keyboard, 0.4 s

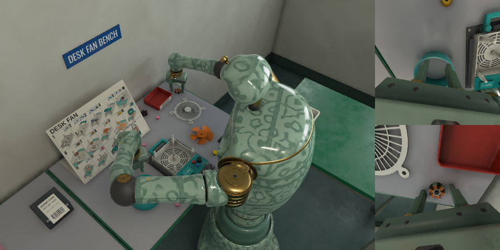R -60 1216 1321, 2 100 0, -97 2 24, 56. L -221 1122 709, 0 100 -1, 90 0 44, 40. Base. Camera 1231, 0 76 65, 100 0 0

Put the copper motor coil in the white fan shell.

R> r1 x27
